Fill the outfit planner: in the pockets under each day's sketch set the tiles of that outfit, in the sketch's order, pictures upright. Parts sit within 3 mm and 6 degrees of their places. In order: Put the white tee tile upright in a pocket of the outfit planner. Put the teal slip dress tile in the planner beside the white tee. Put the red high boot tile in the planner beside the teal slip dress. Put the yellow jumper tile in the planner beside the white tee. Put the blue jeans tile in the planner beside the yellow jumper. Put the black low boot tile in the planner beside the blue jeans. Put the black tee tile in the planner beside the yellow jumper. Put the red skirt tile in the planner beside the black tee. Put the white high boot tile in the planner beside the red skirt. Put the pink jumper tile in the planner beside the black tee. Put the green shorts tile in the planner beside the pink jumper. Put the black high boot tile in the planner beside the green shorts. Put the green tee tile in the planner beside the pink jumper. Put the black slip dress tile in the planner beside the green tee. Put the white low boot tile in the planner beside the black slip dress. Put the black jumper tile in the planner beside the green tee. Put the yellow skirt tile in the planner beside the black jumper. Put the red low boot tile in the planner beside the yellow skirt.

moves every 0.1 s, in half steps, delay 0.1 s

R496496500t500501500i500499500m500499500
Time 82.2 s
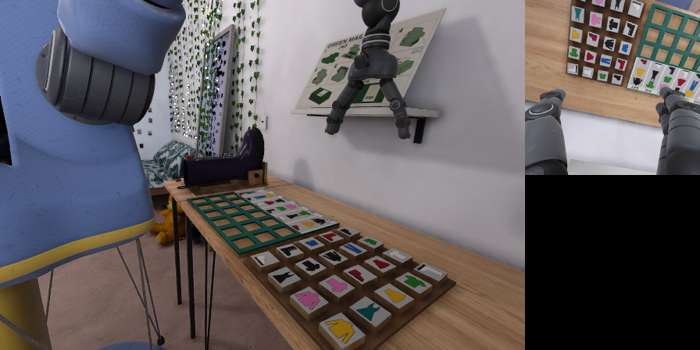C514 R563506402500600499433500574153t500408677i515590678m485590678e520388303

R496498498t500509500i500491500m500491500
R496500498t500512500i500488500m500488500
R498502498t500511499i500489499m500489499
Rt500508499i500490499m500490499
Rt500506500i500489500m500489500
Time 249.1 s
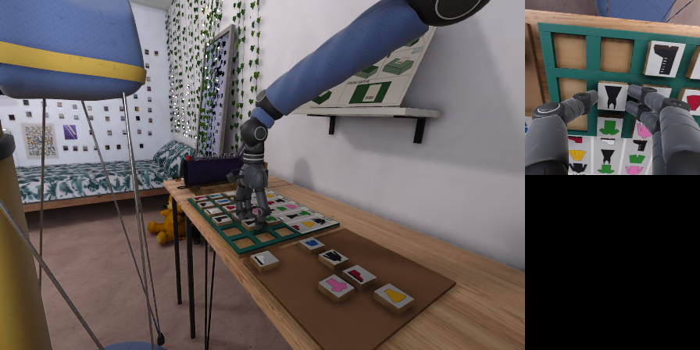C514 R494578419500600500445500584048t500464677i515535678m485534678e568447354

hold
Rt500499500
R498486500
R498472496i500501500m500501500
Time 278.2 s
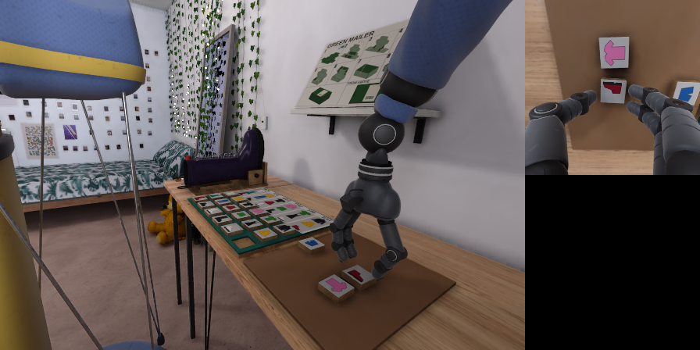C514 R553573360500600500451500587052t500462676i515536678m485536678e548420274

hold
R496504500
R496514502
R496520502
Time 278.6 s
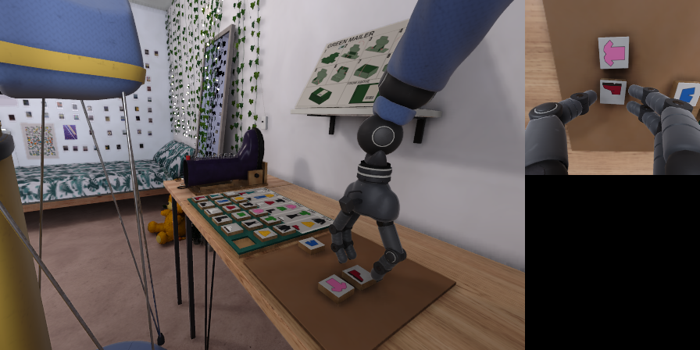C514 R553574360500600500451500587052t500462676i515536678m485536678e549421275

R498522500
R498518498
R496510500
R498504502e506496508
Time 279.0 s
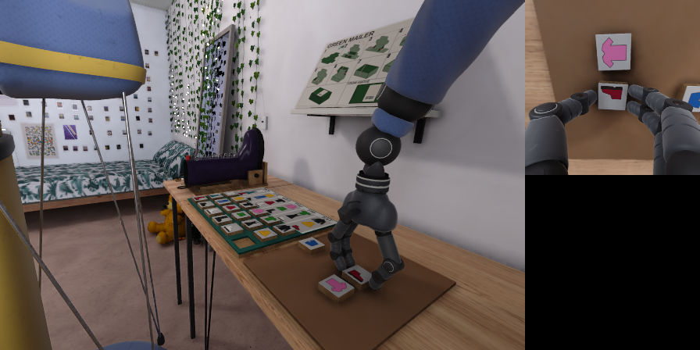C514 R553579360500600500451500587052t500462676i515536678m485536678e550423277

R498500500e504496506
R498496500
hold
Rt500504500i500497500m500496500
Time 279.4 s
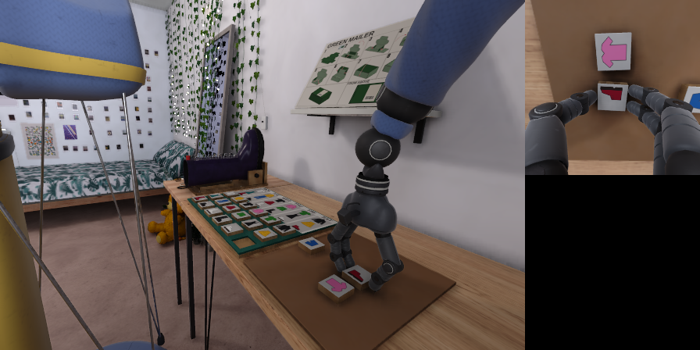C514 R553579360500600500451500587052t500462676i515536678m485536678e550422278

Ri500496500
Rt500504500i500496500m500495500
Ri500498500m500498500
Rt500511497i500492498m500492498
Rt500519494i500486496m500486496
R498496500t500521494i500484496m500484496
R498486500t500521494i500483496m500483496
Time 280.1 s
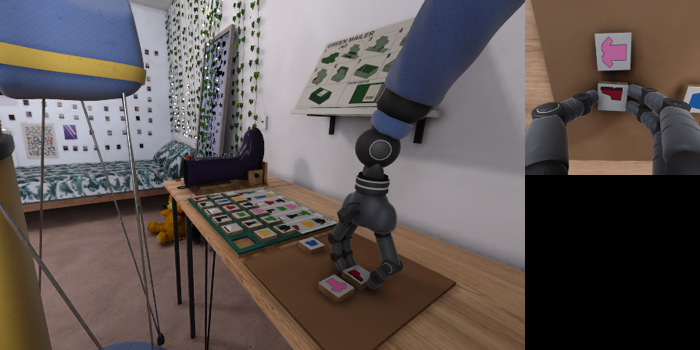C514 R553579360500600500451500587045t500466676i515533677m485533678e550422278

R494474502
R482458507
R467450516
R443458529
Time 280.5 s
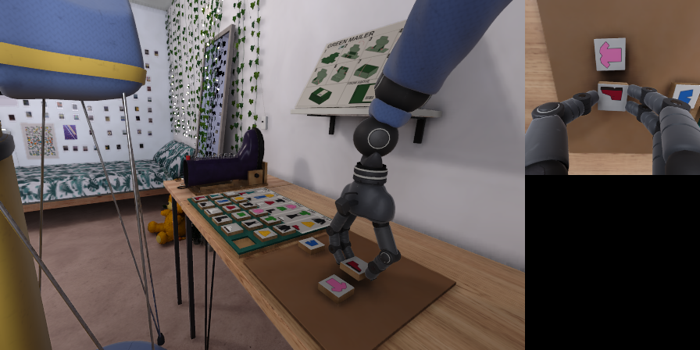C514 R550571362500600500451500587044t500466676i515533678m485533678e549420275

R422472542498498500500
R410486548
R408494550e531518553
R406498548500498500500e531520561
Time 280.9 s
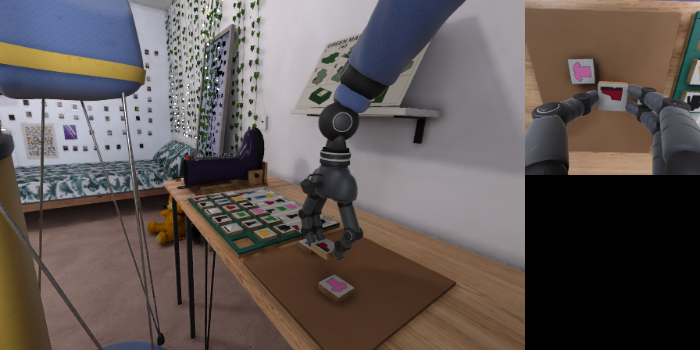C514 R532568372501600499450501587044t500466676i515533678m485533678e554423284

R406498548e533522565
R406498546500498502500
R408498546
R406498548
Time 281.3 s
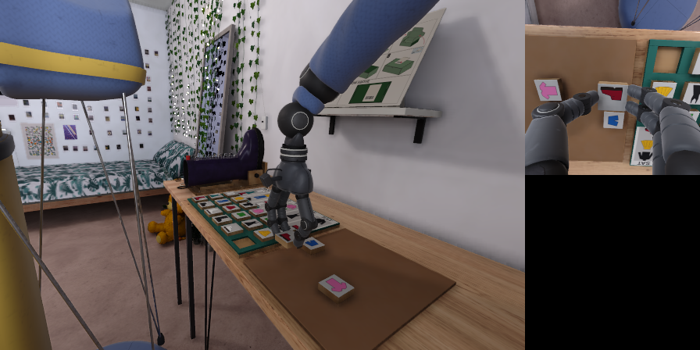C514 R512568382501600500449501586044t500466676i515533678m485533678e562430301

R408500548e527538599
R414502546500498502500e521536601
R424506540e512538590
R441514529e505536566
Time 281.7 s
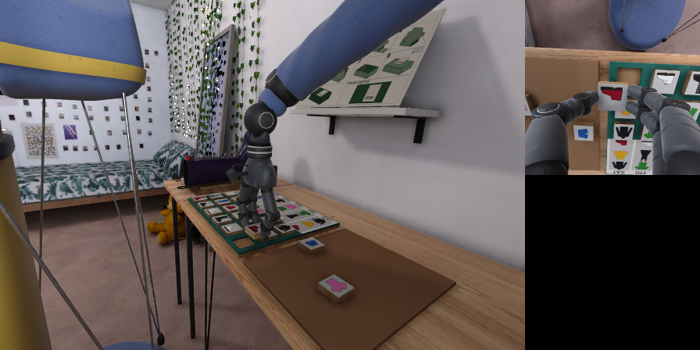C514 R494569392500600499448500586044t500466676i515533678m485533678e567439325

R461522518500498500500
R480522509
R492516502
R498508500
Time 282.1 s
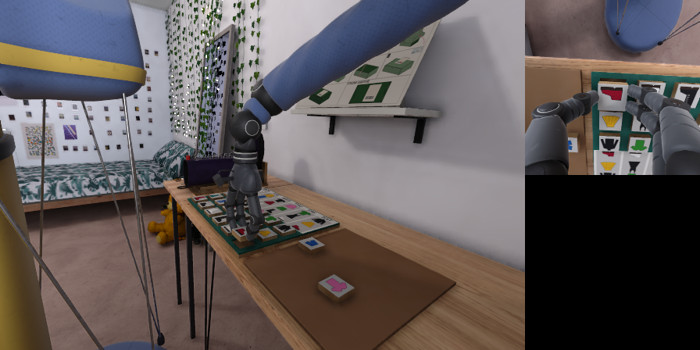C514 R489574395500600499448501585044t500466676i515533678m485533678e567445332

hold
hold
hold
R496500500
R496504500
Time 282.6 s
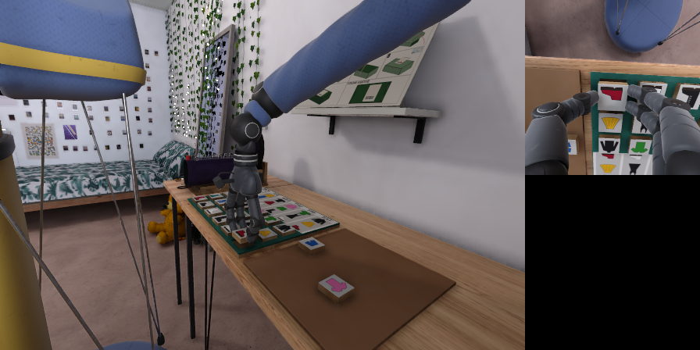C514 R489575395500600499448500585044t500466676i515533678m485533678e567445332

R496506500
R496506500
R496506500
R498506500
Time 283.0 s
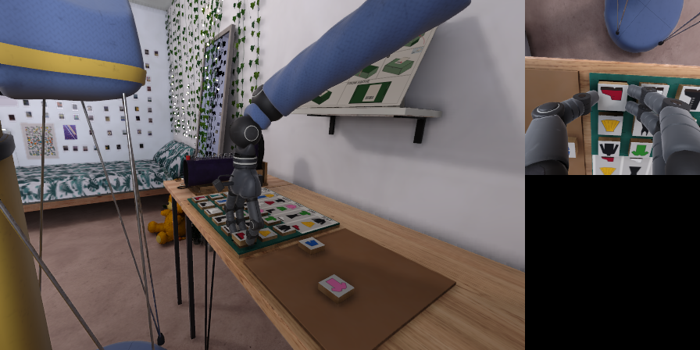C514 R489576395500600499448500585044t500466676i515533678m485533678e566446332

R498504500
hold
R496500500
hold
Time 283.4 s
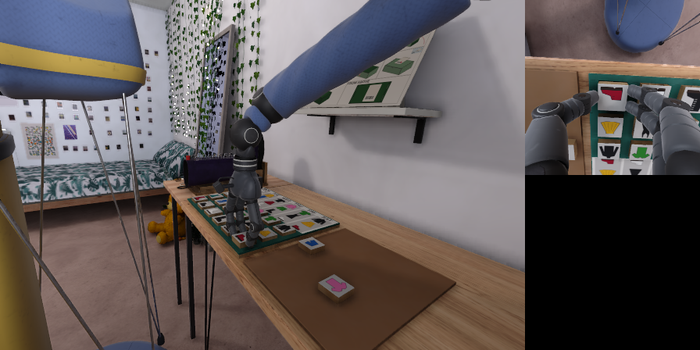C514 R489578395500600500448500585044t500466676i515533678m485533678e566447332

R498498500
hold
Rt500516496i500488497m500487497
Rt500505499i500496499m500496499
Rt500499500i500501500m500501500
Rt500498500i500502500m500502500
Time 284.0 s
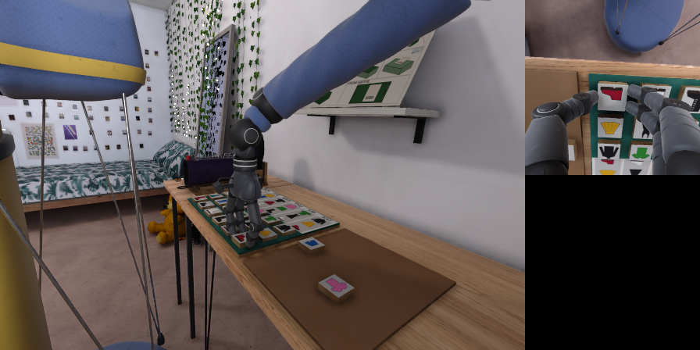C514 R489578395500600500448500585047t500465676i515534678m485534678e566447331

Ri500502500m500502500
hold
R498496500
R498486500m500501500
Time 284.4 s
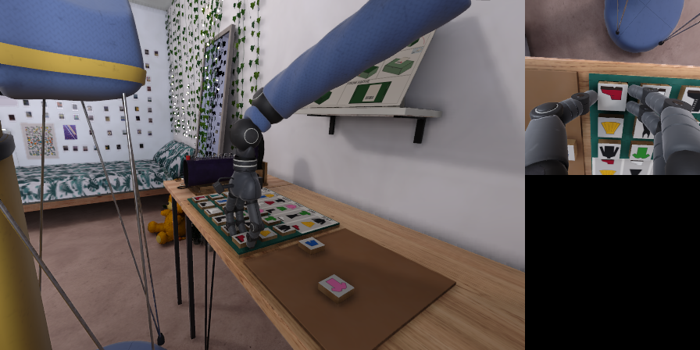C514 R489577395500600500448500585050t500463676i515535678m485535678e566447331

R496474500i500501500m500501500
R498454498t500499500
R502434494e509454482
R511418481e508438460
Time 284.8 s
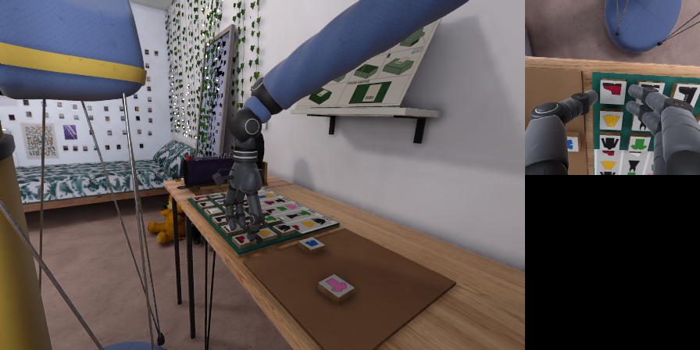C514 R490568394500600500447500585051t500463676i515536678m485536678e567441330

R516412467e503432436
R522420457
R522434457e488444414
R507462478500498500500e500442464
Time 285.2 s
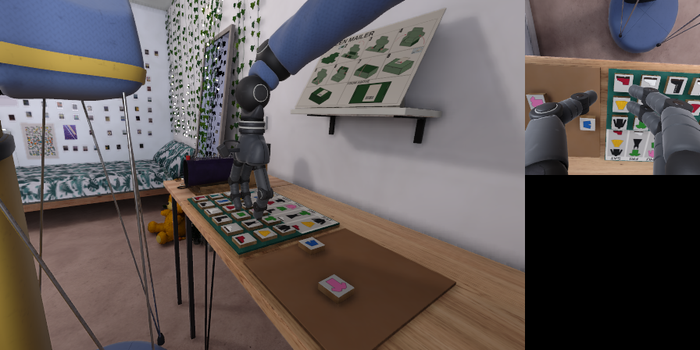C514 R494551386500600500448500585051t500463676i515536678m485536678e567428315

R494486498500498502500e515432523
R494494504e518426549
R502492496e514416541
R511488487498500498500e510412536
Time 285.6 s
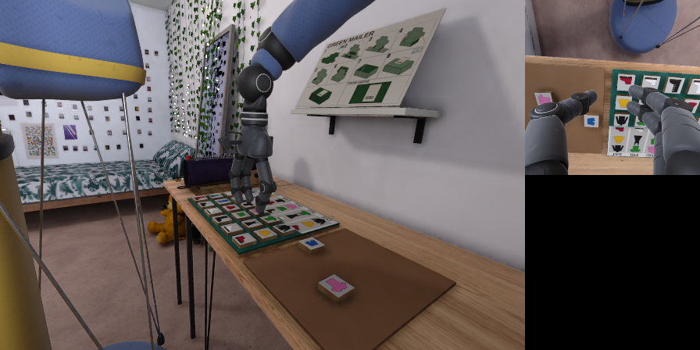C514 R494549385499600500447499585051t500463676i515536678m485536678e571412326

R513490483498502498500e503426524
R508494490e500460504
R500496496
hold
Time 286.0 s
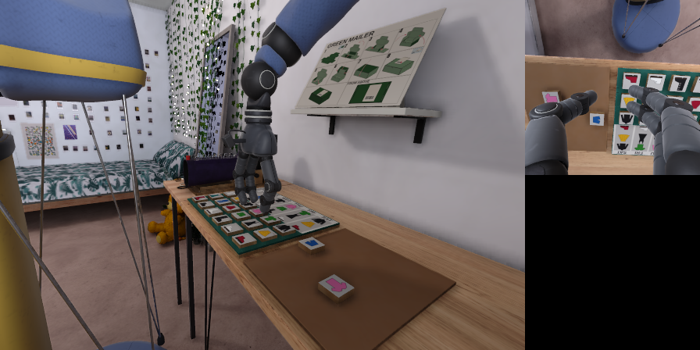C514 R497548383500600500448500585051t500463676i515536678m485536678e571402330

hold
hold
hold
hold
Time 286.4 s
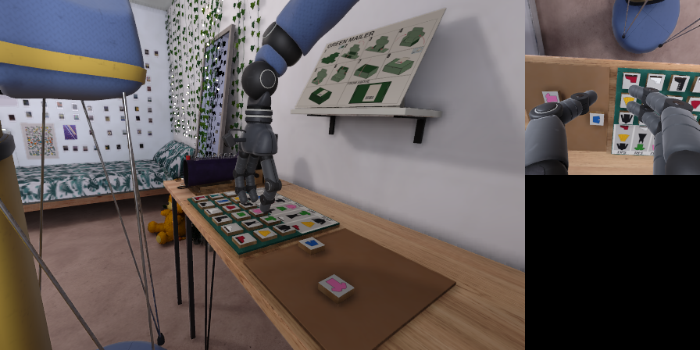C514 R497548383500600500448500585051t500463676i515536678m485536678e571402330

hold
hold
hold
R496498500
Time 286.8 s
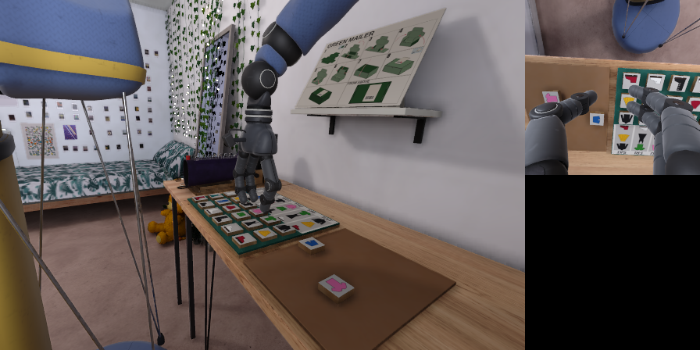C514 R497548383500600500448500585051t500463676i515536678m485536678e571402330

hold
hold
hold
hold
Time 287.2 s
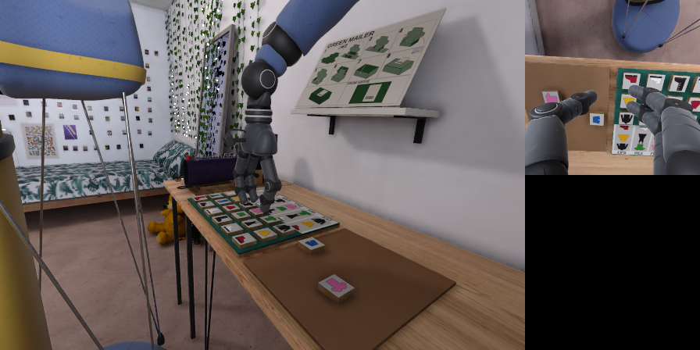C514 R496548383500600500448500585051t500463676i515536678m485536678e571402330

done
